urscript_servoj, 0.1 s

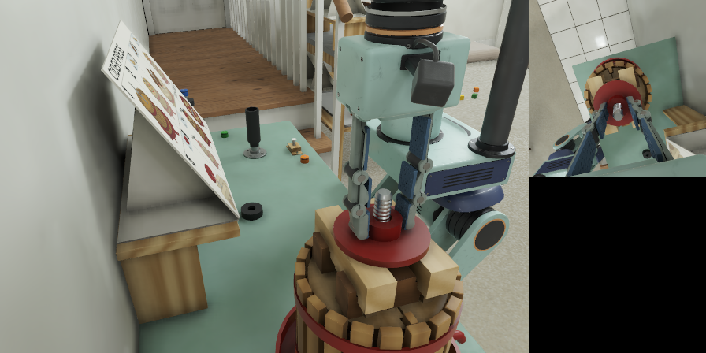R joints -38 30 25 70 -12 82 152, 356 449 1060, 0 0 -100, 100 1 0, 41. Torso joints 287. Base. Camera 555 767 1317, -19 -85 -50, -97 25 -5
servoj([-0.6701, 0.5282, 0.4347, 1.2289, -0.2148, 1.4241, 2.6464])
rq_move(179)
set_torso([0.287])
set_base([0.000, 0.000, 0.0000])

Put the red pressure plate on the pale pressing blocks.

servoj([-0.6708, 0.5301, 0.4341, 1.2271, -0.2151, 1.4246, 2.6465])
rq_move(147)
